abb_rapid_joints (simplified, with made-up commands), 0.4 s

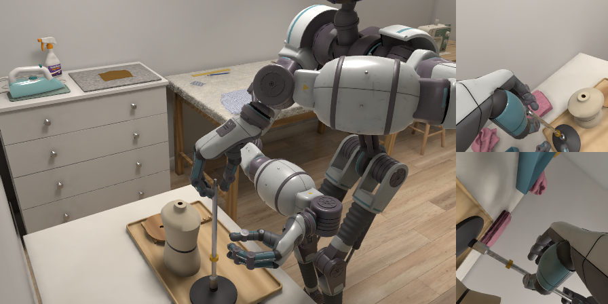R joints 71 -11 -93 85 -40 -89 -2, 629 352 177, 87 -49 1, 49 87 0, 32, tips 21 32 153, 30 84 155, 6 84 154. L joints 142 70 -118 119 72 -60 52, 674 329 344, -1 -2 -100, -100 4 1, 17, tips 21 -39 153, 34 -77 155, 9 -77 154. Torso joints 496. Camera 977 1015 833, -38 -79 -48, -91 42 3
T_ROB_R: MoveAbsJ [70.5,-11.5,-92.7,85.1,-40.3,-89.4,-2.3], v10, fine, tool0;
T_ROB_R: g_MoveTo 32.0;
T_ROB_R: Set_thumb [21.1,31.9,153.1];
T_ROB_R: Set_index [29.5,84.4,154.7];
T_ROB_R: Set_middle [5.8,84.3,154.5];
T_ROB_L: MoveAbsJ [141.8,70.1,-118.1,118.5,72.5,-60.2,51.8], v10, fine, tool0;
T_ROB_L: g_MoveTo 17.1;
T_ROB_L: Set_thumb [21.4,-39.2,153.1];
T_ROB_L: Set_index [33.5,-76.5,154.7];
T_ROB_L: Set_middle [8.9,-76.9,154.4];
Set_torso [495.8];

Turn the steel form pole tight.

T_ROB_R: g_MoveTo 32.3;
T_ROB_R: Set_thumb [21.3,32.6,153.1];
T_ROB_R: Set_index [29.5,84.3,154.7];
T_ROB_R: Set_middle [5.7,84.5,154.5];
T_ROB_L: MoveAbsJ [137.1,60.1,-113.3,118.8,65.2,-89.1,100.2], v100, fine, tool0;
T_ROB_L: Set_thumb [21.9,-38.5,153.5];
T_ROB_L: Set_index [33.6,-76.5,154.7];
T_ROB_L: Set_middle [8.9,-76.8,154.4];
